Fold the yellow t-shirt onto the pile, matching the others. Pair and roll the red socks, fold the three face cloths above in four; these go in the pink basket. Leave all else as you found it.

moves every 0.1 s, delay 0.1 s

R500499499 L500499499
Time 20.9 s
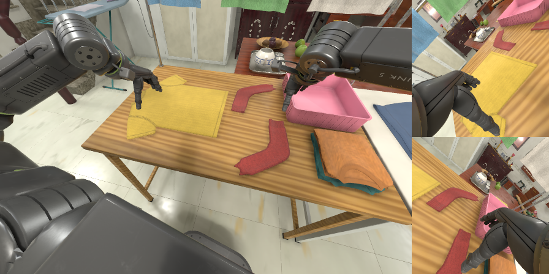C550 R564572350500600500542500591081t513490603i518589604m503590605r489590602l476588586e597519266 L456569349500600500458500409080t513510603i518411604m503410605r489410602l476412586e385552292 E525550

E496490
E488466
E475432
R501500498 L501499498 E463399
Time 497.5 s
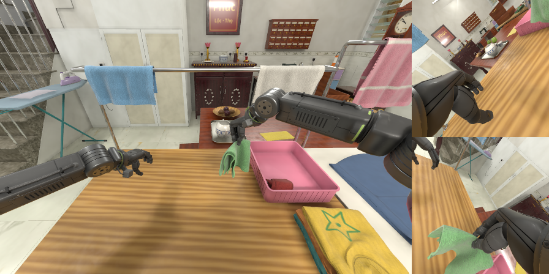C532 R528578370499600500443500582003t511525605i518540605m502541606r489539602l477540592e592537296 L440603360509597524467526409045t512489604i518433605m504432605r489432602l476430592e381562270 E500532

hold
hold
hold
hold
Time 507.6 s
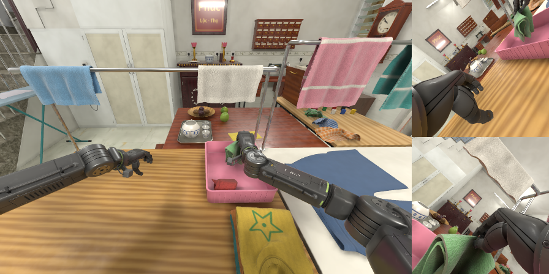C532 R537593394500562579500421562002t509527605i519540605m502542607r489541603l477540592e593581293 L440603360509597524467526409045t512489604i518433605m504432605r489432602l476430592e380562270 E500532

R488499499 B500491499
R489499498 B500492500
R491499498 B500493500
R492499498 B500494500
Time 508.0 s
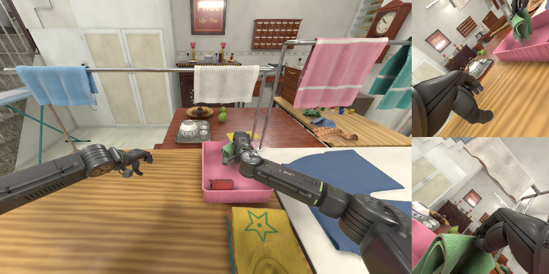C532 R533593394500562579500421562002t509527605i519540605m502542607r489541603l477540592e590582295 L440603360509597524467526409045t512489604i518433605m504432605r489432602l476430592e380562270 E500532

R493499499 B500495500
R494499499 B500497500
B500498500
R497499499
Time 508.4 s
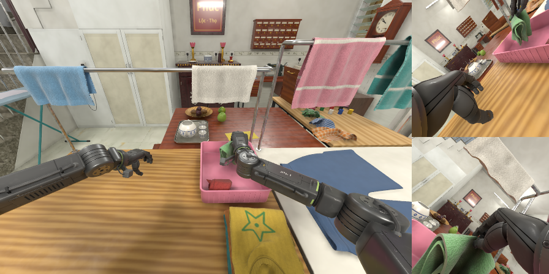C532 R531593394500562579500421562002t509527605i519540605m502542607r489541603l477540592e589582296 L440603360509597524467526409045t512489604i518433605m504432605r489432602l476430592e380562270 E500532

hold
hold
hold
hold
hold
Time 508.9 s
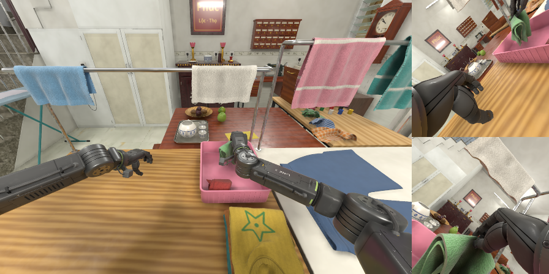C532 R530593394500562579500421562002t509527605i519540605m502542607r489541603l477540592e589582296 L440603360509597524467526409045t512489604i518433605m504432605r489432602l476430592e381562270 E500532

hold
hold
hold
R501498495497500500500
R501496490494500500500
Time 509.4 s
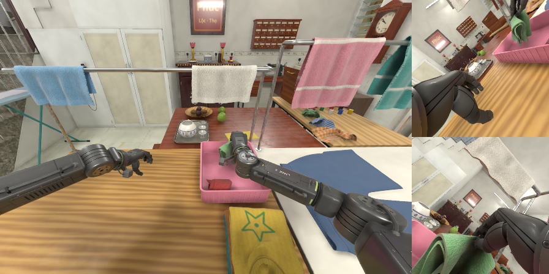C532 R530593394500562579500421562002t509527605i519540605m502542607r489541603l477540592e589582296 L440603360509597524467526409045t512489604i518433605m504432605r489432602l476430592e381562270 E500532

R501494483489500500500
R501494478486500501500
R500494475483500501500
R500495475482500500500
